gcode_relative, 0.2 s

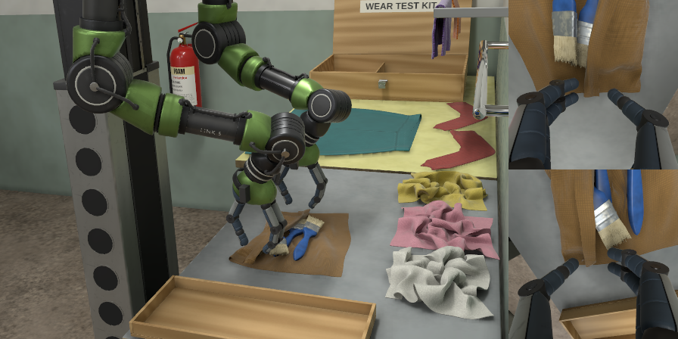R 245 -118 846, -1 0 -100, 98 -18 -1, 40, tips 0 -29 146, 12 28 147, -12 28 147. L 276 113 846, 0 0 -100, -100 0 0, 41, tips 0 29 145, 12 -28 146, -12 -28 147. Base. Camera 628 -1185 1405, -32 89 -34, 95 32 -5

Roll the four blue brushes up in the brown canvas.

T1 G91 G1 X-1.9 Y-3.0 Z-3.3 A0.0 B0.0 C0.0 S33.4
T1 M100 (thumb) 0.0 3.0 0.0
T1 M100 (index) 0.0 -3.0 -0.1
T1 M100 (middle) 0.0 -3.0 -0.1
T2 G91 G1 X-0.9 Y1.0 Z-4.2 A0.0 B0.0 C0.0 S40.4
